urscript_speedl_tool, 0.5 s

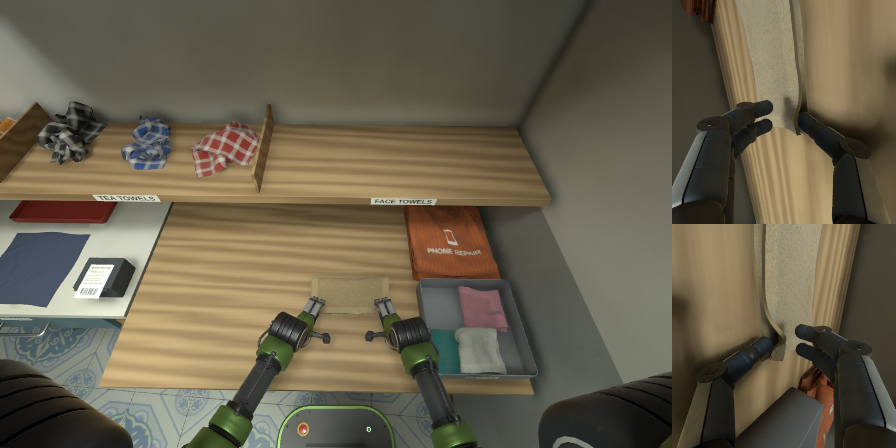R 141 930 337, -18 61 77, -15 -79 59, 25, tips 0 -22 145, 12 20 146, -12 20 146. L -59 930 339, 31 61 73, -24 80 -56, 25, tips 0 22 146, 12 -20 146, -12 -20 147. Base. Head 0 54. Camera 968, 0 81 58, 100 0 0

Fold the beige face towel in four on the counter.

speedl(in_tool([0.013, -0.027, -0.051, 0.00, 0.00, 0.00]), a=5) # right
rq_move(206) # right
set_thumb([0.000, 0.000, 0.000]) # right
set_index([0.000, 0.000, 0.000]) # right
set_middle([0.000, 0.000, 0.000]) # right
speedl(in_tool([0.023, 0.025, -0.050, 0.00, 0.00, 0.00]), a=5) # left
rq_move(206) # left
set_thumb([0.000, 0.000, 0.000]) # left
set_index([0.000, 0.000, 0.000]) # left
set_middle([0.000, 0.000, 0.000]) # left
set_base([0.000, 0.000, 0.000])
set_head([0.00, 0.00])
